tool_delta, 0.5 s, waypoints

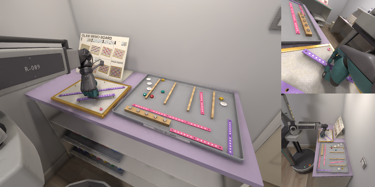R -240 426 557, 13 99 4, 22 1 -98, 0, tips 18 35 104, 19 59 104, 7 33 76, -8 29 69, -17 31 61. Base. Camera 458, -1 58 81, 100 1 0

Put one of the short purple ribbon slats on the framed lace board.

R498500507t500502498i501496498m500500501r500500498l500500501 B500500500
